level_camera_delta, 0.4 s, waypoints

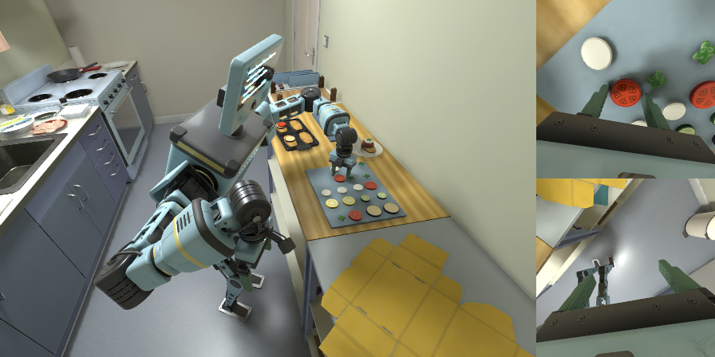R -55 567 376, 0 100 0, -36 0 -93, 110. L 296 792 991, -1 100 -1, 79 0 -61, 59. Base. Camera 823, -3 62 78, 100 6 0

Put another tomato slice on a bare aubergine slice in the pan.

R500500500 L500509500500500500500 B500500500
